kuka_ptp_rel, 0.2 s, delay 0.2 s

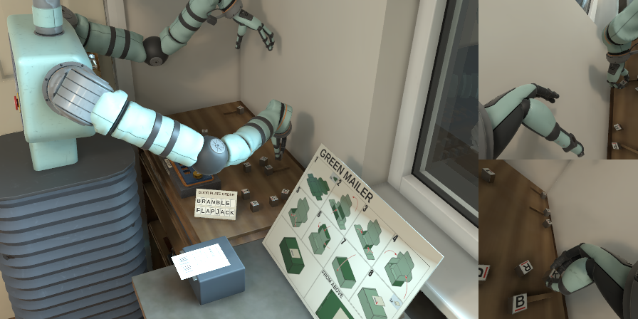R joints 55 28 -43 64 80 -63 -2, 606 -96 60, 0 0 -100, 65 76 0, 14, tips 13 26 104, 20 53 105, 5 52 105. L joints 66 15 -11 90 69 -123 40, 598 76 334, 18 12 -98, -81 58 -7, 81, tips 12 10 103, 20 -89 104, 5 -89 105. Torso joints 275. Base. Camera -42 -1314 933, 33 77 -55, 92 -39 0

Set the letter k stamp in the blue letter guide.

R: PTP_REL {A1 -6.14, A2 2.35, A3 0.21, A4 16.78, A5 -9.74, A6 -10.38, A7 23.93}
R: GRIP(0.0)
L: PTP_REL {A1 0.07, A2 0.02, A3 0.03, A4 -0.17, A5 -0.02, A6 0.11, A7 -0.13}
